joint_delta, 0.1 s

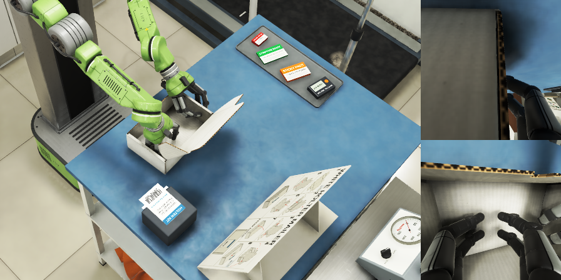R joints -1 9 53 20 49 -100 -66, 563 -109 22, -2 30 -95, -10 95 30, 22, tips 18 -18 145, 18 20 146, -18 20 146, -18 -20 146. L joints -30 -10 23 78 -16 -61 -29, 573 35 38, 76 5 -65, -7 100 0, 9, tips 19 14 145, 18 -12 144, -18 -12 144, -18 14 145. Torso joints 804. Base. Camera 1258 -805 1581, -32 43 -84, 73 68 7

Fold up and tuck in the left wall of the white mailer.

R502518466489499515483512t500488503i500500500m500499499r500477505 L507497536514574421476506t500505500i500496500m500495500r500505500
